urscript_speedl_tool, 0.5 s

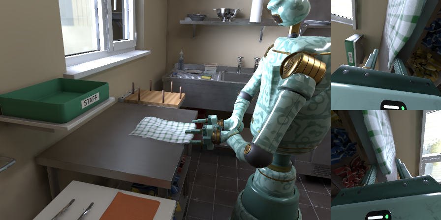R 178 527 1198, -95 18 24, -17 -98 5, 53. L 123 511 1040, -96 12 24, 11 99 -3, 42. Base. Camera 1413, 1 34 94, 100 -3 0

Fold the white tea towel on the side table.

speedl(in_tool([0.000, 0.000, 0.000, 0.00, 0.00, 0.00]), a=5) # right
rq_move(118) # right
speedl(in_tool([0.000, -0.045, 0.018, 0.15, -0.01, -0.01]), a=5) # left
rq_move(127) # left
set_base([-0.001, 0.000, 0.001])
